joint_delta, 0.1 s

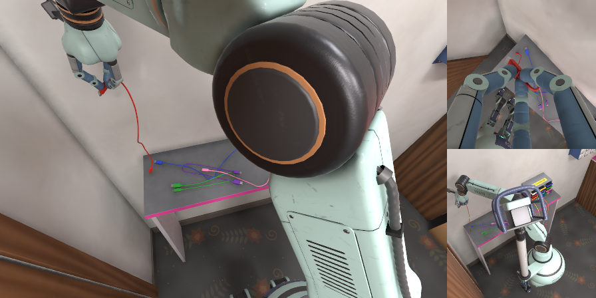R joints -36 21 58 -6 73 110, 518 341 1269, 31 19 -93, 27 -96 -10, 3, tips 0 -16 150, 7 2 146, -5 3 146. Torso joints 278. Base. Head -15 50. Camera 47 190 1524, 62 -17 -77, -26 -97 0

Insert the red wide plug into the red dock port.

R500500500500500500498t500502500i492493494m511494492
